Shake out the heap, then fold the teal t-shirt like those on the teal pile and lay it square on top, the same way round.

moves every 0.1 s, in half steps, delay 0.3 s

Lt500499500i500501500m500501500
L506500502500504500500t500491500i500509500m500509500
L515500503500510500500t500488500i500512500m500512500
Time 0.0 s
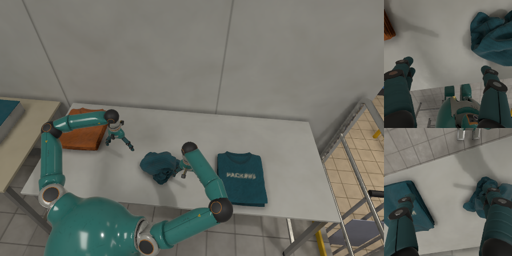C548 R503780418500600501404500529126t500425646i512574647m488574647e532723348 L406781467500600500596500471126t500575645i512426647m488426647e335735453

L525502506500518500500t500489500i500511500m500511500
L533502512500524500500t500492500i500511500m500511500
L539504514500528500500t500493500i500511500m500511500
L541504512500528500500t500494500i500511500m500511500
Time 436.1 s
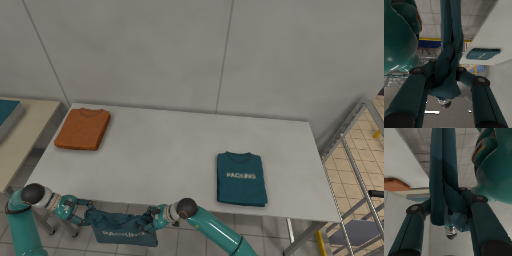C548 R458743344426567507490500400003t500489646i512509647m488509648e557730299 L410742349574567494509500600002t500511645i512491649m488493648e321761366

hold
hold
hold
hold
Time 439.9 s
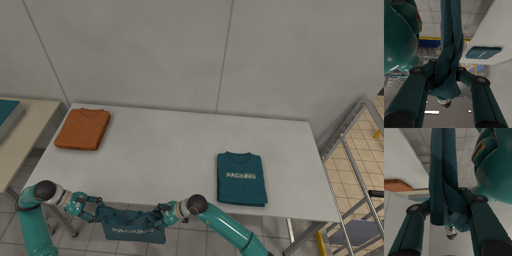C548 R469743348427567507490500400003t500489646i512509647m488509648e570730304 L421742353574567494509500600002t500511645i512491648m488493648e334761371

B513472501
B514470501
B515468500
B516467500
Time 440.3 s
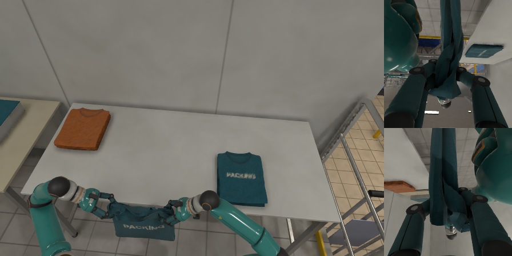C548 R479743352427567507490500400003t500489646i512509647m488509648e579730308 L431742356574567494509500600002t500511645i512491649m488493648e343761374

B517466501
B517464501
B518463500
B518463500
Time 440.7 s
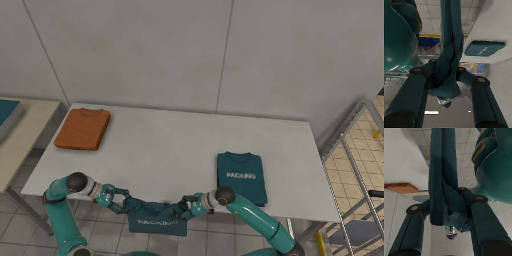C548 R496743358426567507491500400003t500489646i512509647m488509648e597730314 L448742362574567494509500600002t500511645i512491648m488493648e361761380

B518462501
B518462501
B519461501
B519461500
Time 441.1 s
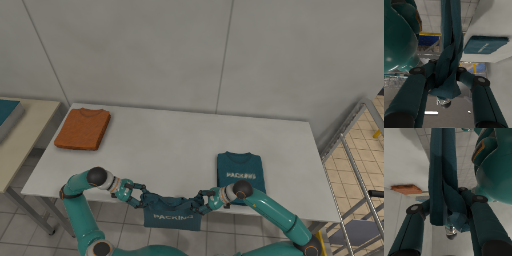C548 R513743364426567507491500400003t500489646i512509647m488509648e615730321 L465742368574567494508500600002t500511645i512491648m488493648e378761386

B519460500
B519460501
B519460501
B519461501
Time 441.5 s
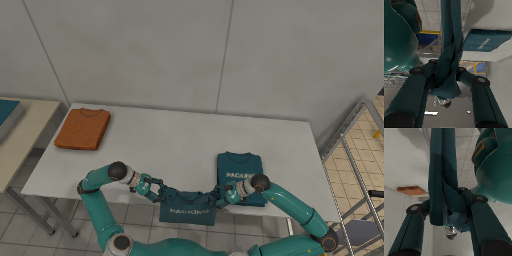C548 R531743371426567507491500400003t500489646i512509647m488509648e633730327 L483742375574567494508500600002t500511645i512491648m488493648e396761392

B519462500
B518462500
B518462501
B518464501
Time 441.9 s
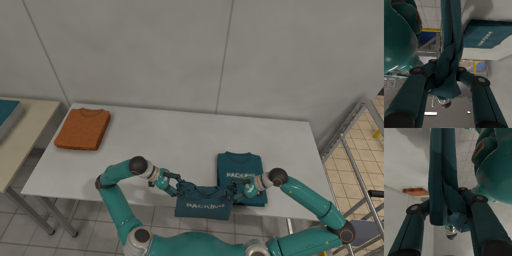C548 R549743377426567506491500400003t500489646i512509647m488509648e651730334 L501742381574567494508500600002t500511645i512491648m488493648e414761399

B517465501
B516466500
B516467500
B515469500
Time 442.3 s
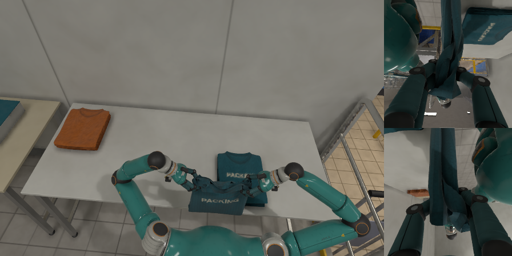C548 R566743384426567506491500400003t500489646i512509647m488509648e668730341 L518742387574567494508500600002t500511645i512491648m488493648e430761405

B514471501
B513472501
B513474500
B512476500
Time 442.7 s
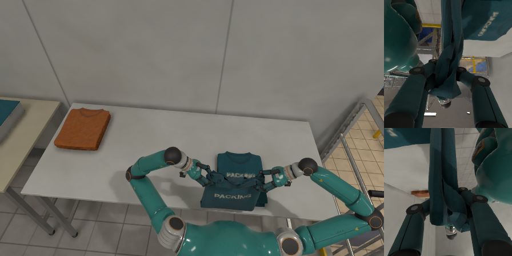C548 R581743389426567506491500400003t500489646i512509647m488509648e682730346 L533742393574567494508500600002t500511645i512491648m488493648e445761410

B511478500
B509480501
B508481501
B508484500
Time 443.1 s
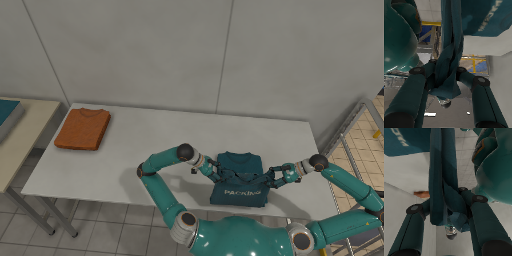C548 R591743393426567506492500400003t500489646i512509647m488509648e691730350 L543742397574567495508500600002t500511645i512491648m488493648e454761413

L500500500 B507487500
B505489500
B504491500
B503493500
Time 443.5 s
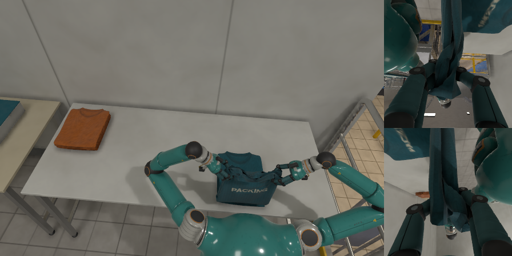C548 R599743396426567506492500400003t500489646i512509647m488509648e699730353 L552742400574567495508500600002t500511645i512491648m488493648e462761416

hold
B501499500
hold
hold
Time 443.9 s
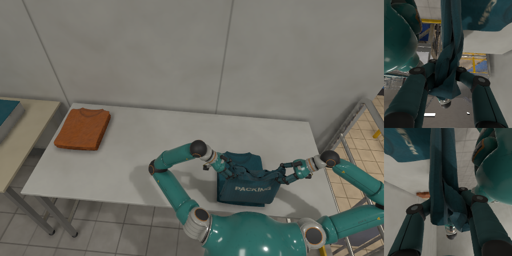C548 R604743398426567506492500400003t500489646i512509647m488509648e704730354 L556742401574567495508500600002t500511645i512491648m488493648e466761418

hold
hold
hold
hold
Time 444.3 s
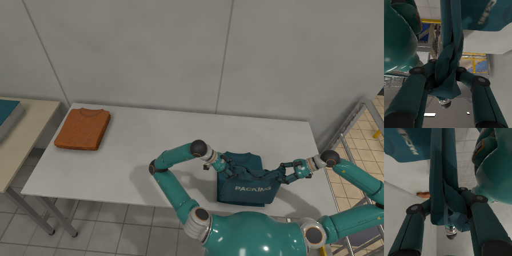C548 R604743398426567506492500400003t500489646i512509647m488509648e704730355 L556743402574567495508500600002t500511645i512491648m488493648e466761418

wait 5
R500506500 L500506500
R500510500 L499512502
R499516502 L499516502
R498520503 L499518502
R499520504 L498520503
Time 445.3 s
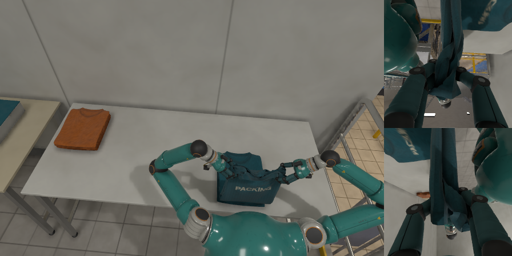C548 R604744398426567506492500400003t500489646i512509647m488509648e704730355 L556743402574567495508500600002t500511645i512491648m488493648e466762417

R499520504 L498520506
R499520504499500502500 L498522506497500500500
R499518504 L499520504
R500518507497500500500 L500520507497500500500
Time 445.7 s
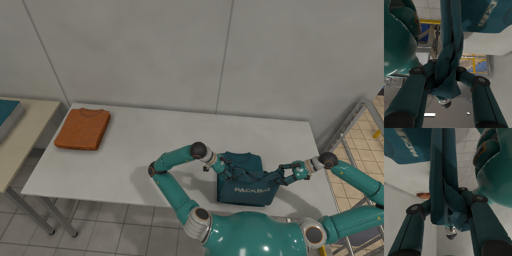C548 R603748399426567506492500400003t500489646i512509647m488509648e705731354 L555748402574567495508500600002t500511645i512491648m488493648e465766416

R500520510496500499500 L500520510494500501500
R499520512494500501500 L499518512
R502518511 L501518513497500500500
R503514510497500500500 L500514510497500500500
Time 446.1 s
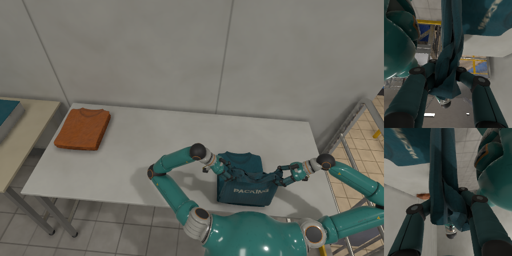C548 R603752400426567505492499400003t500489646i512509647m488509648e705732355 L555752403574567493508501600002t500511645i512491649m488493648e464770415

R501510508497500500500 L500510507496500499500
R499506504 L501506506497500500500
R499502502498500499500
hold
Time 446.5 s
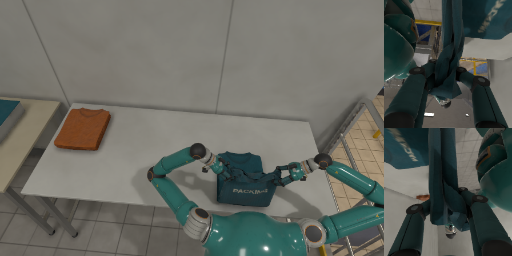C548 R603755402426567503492496400003t500489646i512509647m488509648e705733356 L555756406574567491508504600002t500511645i512491649m488493648e463773415

hold
hold
hold
hold
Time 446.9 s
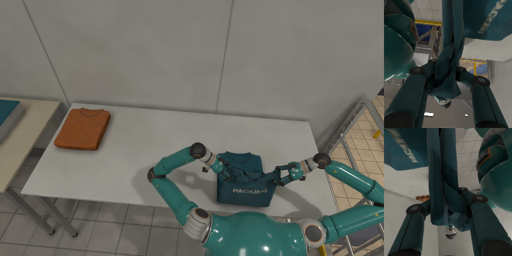C548 R603756403426567502492495400003t500489646i512509647m488509648e704732357 L555756407574567491508505600002t500511645i512491649m488493648e464774415

hold
R501502506 L499502504498500499500
R502506511497500500500 L500504510497500500500
R500510517494498501500 L501508516494498501500
R500512520494498501500 L501510518494498501500
R501512523494500501500 L500512520494498501500
R501512523493500500500 L499512522494498501500e506518502
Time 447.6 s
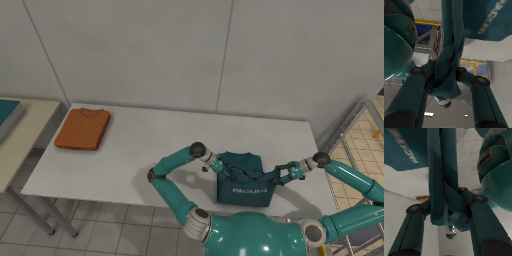C548 R603757405425567501493493401003t500489646i512509647m488509648e704732359 L555757408574567489507507599002t500511645i512491649m488493648e464775415

R501512523493498500500 L499512522494500498500e507520500
R501512523494498501500 L500512520494500498500
R502512521494500501500 L500512520494498501500
R500514520494500501500 L500512520494498501500
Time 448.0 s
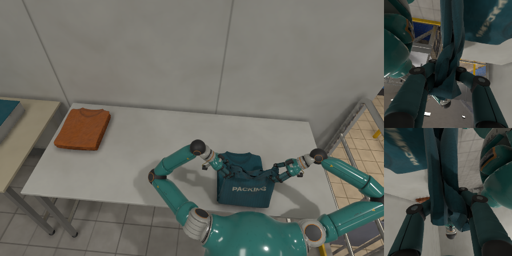C548 R603760410425566497494488401003t500489646i512509647m488509648e703732363 L555760413574566487507512599002t500511645i512491649m488493648e465779415

R502512521493500500500 L500514520493498500500
R501512523493500500500 L502514521492498501500
R501512523493500500500 L502512521492500501500
R502514521492500501500 L500512520492500501500
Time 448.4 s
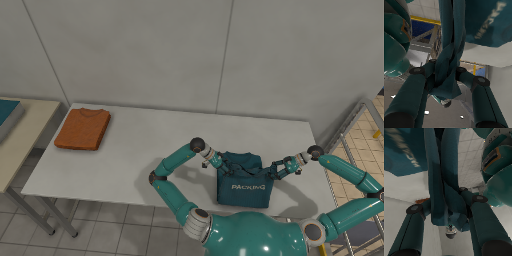C548 R604763415425566493494483402003t500489646i512509647m488509648e701733368 L556763417574566485506517598002t500511645i512491649m488493648e465781414

R502514521490500500500e490498520 L500514520492500501500
R502514521491500499500e490498520 L501514523493500500500
R499512522493500500500e490500520 L501514523493500500500i500529484
R499514522492500501500e490500520 L500514520492498501500
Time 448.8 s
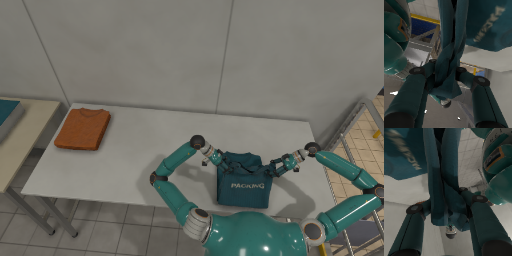C548 R604766419425565489495477403003t500489646i512509647m488509648e700733372 L556766422573565480506523597002t500511645i512491649m488493648e466783415

R502514521492500501500e489502522 L500514520490498500500
R502514521492500501500 L500514520490500500500
R500514520493500500500 L502514521492500501500
R500514520493500500500 L502512521493500500500
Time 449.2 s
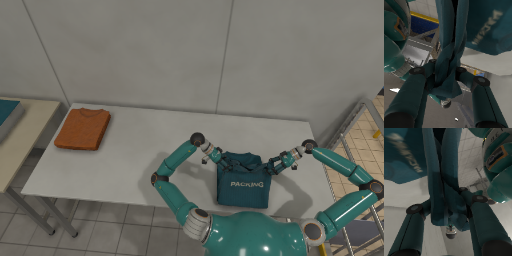C548 R604768424425564485495472404003t500489646i512509647m488509648e698733376 L556768426573564477505528596002t500511645i512491649m488493648e467784415

R501512516493500500500 L501510516494500501500
R501508513493500500500 L501510513494498501500
R500504507
R500502503
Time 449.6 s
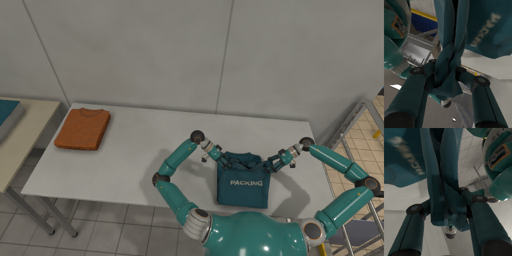C548 R604772428424563481495466406003t500489646i512509647m488509648e695734381 L556772431573563473505534594002t500511645i512491649m488493648e469786415

hold
hold
hold
hold
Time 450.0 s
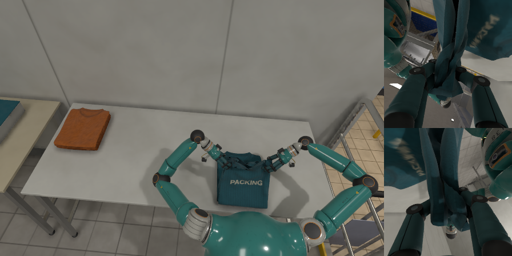C548 R604772429424562480495464407003t500489646i512509647m488509648e695735382 L556772431573562473504536593002t500511645i512491649m488493648e469787415

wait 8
R501500496 L500500497 B502500500
R500500490 L499500492 B504500500
R499500487 L498500486 B507500500
R499500482 L497500480 B510500500
R496500478 L498500479 B512500500
R496500475 L498500476 B513500500
